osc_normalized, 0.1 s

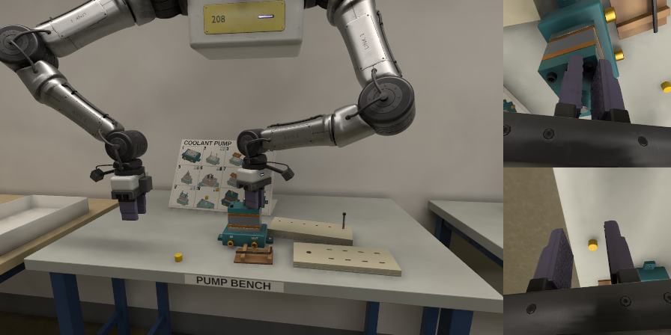R 219 -272 990, 0 0 -100, -100 -8 0, 34. L 106 27 987, 0 0 -100, 86 -52 0, 13. Base. Camera 817 111 1240, -97 -13 -21, -13 99 -1

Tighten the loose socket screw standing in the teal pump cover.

[0.000, 0.000, 0.000, 0.000, 0.000, 0.000, 0.28, 0.012, 0.017, 0.000, 0.000, -0.001, 0.111, 0.73, 0.000, 0.000, 0.000]
